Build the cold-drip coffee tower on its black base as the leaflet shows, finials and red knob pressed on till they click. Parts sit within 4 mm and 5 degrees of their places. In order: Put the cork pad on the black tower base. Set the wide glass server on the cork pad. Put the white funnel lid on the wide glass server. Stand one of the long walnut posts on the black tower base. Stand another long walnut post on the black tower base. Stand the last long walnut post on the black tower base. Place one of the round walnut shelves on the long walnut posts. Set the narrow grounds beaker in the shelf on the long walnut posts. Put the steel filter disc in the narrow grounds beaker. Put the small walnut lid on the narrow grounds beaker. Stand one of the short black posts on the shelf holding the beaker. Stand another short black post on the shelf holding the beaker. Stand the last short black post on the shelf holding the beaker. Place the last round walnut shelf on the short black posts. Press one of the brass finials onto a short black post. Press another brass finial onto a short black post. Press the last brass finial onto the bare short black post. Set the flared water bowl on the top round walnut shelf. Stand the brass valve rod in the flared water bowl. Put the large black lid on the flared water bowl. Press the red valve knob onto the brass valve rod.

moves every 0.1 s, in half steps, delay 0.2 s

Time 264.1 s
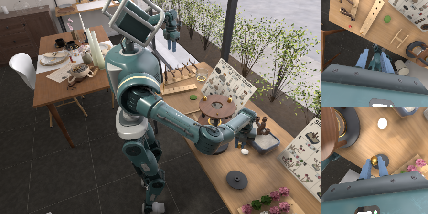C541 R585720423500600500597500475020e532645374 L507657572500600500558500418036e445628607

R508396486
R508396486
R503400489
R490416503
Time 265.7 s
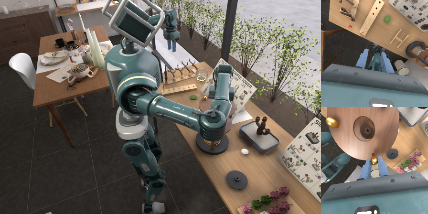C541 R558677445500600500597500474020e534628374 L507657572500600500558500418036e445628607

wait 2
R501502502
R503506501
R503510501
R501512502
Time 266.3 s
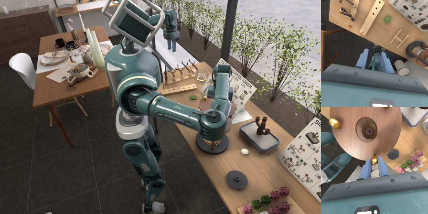C541 R558678446500600500597500474020e534628374 L507657572500600500558500418036e445628607

R501510502
R501510502
R502510499
R502510499
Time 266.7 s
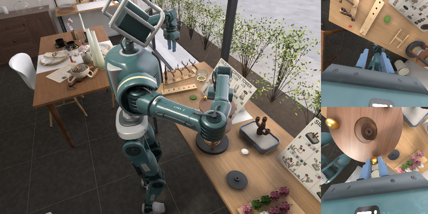C541 R558680446500600500597500474020e534629375 L507657572500600500558500418036e445628607

R500510500
R498512501
R498512501
R500510500
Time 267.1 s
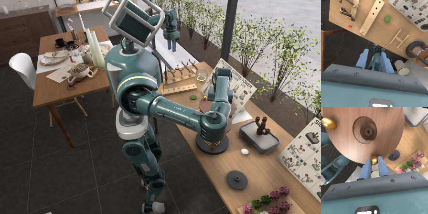C541 R558682446500600500597500474020e534630375 L507657572500600500558500418036e445628607

R500510500
R500510500
R500508500
hold
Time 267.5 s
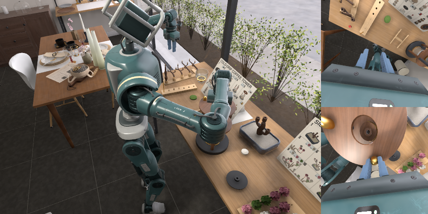C541 R558685446500600500597500475020e534631375 L507657572500600500558500418036e445628607

hold
hold
R500500500
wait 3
R500500500500500500516
hold
hold
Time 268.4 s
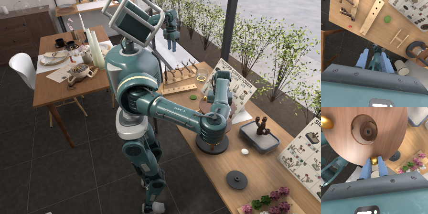C541 R558685446500600500597500475020e534632375 L507657572500600500558500418036e445628607

hold
hold
hold
R500492500 L507510508500500500540
R500482500 L519520517502500499540
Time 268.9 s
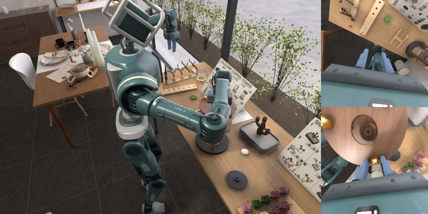C541 R558685446500600500597500475036e534632375 L507657572500600500558500418036e445628607

R499462498 L534536531502500496540
R496446493 L545552543504500495540
R485442474 L552562551503500494540
R475446452 L559566554503500494540
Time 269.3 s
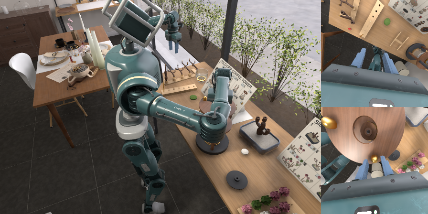C541 R558681446500600500597500475036e534630374 L511661575501600501558500418055e445628607

R463458431 L560566556505500493538
R455472417 L560566556505500493500
R451478410 L560566556505500493500
R451478410 L560566556505500493500
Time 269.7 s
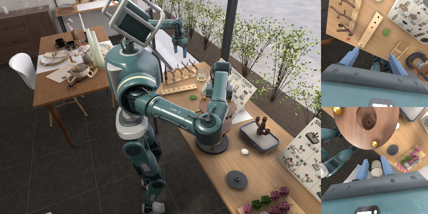C541 R553669436500600500597500474036e528626366 L523675587505600503558500419091e448628608

R451478410 L560566556505500493500
R453478409 L560568556505500493500
R453478409 L560568556505500493500
R451476410 L560566556505500493500
